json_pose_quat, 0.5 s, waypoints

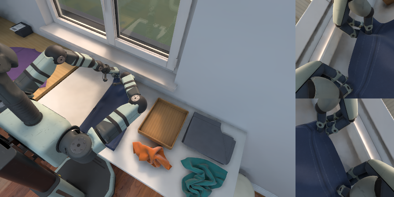R 637 -68 101, 12 -7 -99, 91 40 8, 0, tips 14 42 100, 19 49 105, 5 47 105, -11 42 102. L 638 58 103, 13 4 -99, -88 47 -9, 0, tips 16 -45 101, 19 -50 107, 3 -39 103, -11 -39 102. Base. Camera -33 -523 1028, 55 25 -80, 49 -87 7
{"right": {"position": [0.637, -0.068, 0.101], "rotation": [0.069, 0.549, 0.833, 0.002], "gripper": 0.000, "thumb": [0.014, 0.042, 0.100], "index": [0.019, 0.049, 0.105], "middle": [0.005, 0.047, 0.105], "ring": [-0.011, 0.042, 0.102]}, "left": {"position": [0.638, 0.058, 0.103], "rotation": [0.064, -0.513, 0.856, -0.017], "gripper": 0.000, "thumb": [0.016, -0.045, 0.101], "index": [0.019, -0.050, 0.107], "middle": [0.003, -0.039, 0.103], "ring": [-0.011, -0.039, 0.102]}, "base": [0.000, 0.000, 0.000]}

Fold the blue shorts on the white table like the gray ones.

{"right": {"position": [0.629, -0.067, 0.155], "rotation": [0.090, 0.540, 0.835, 0.043], "thumb": [0.019, 0.070, 0.079], "index": [0.016, 0.023, 0.091], "middle": [0.004, 0.035, 0.098]}, "left": {"position": [0.630, 0.059, 0.157], "rotation": [0.095, -0.509, 0.854, -0.047], "thumb": [0.020, -0.074, 0.078], "index": [0.015, -0.019, 0.091], "middle": [0.004, -0.033, 0.099]}}
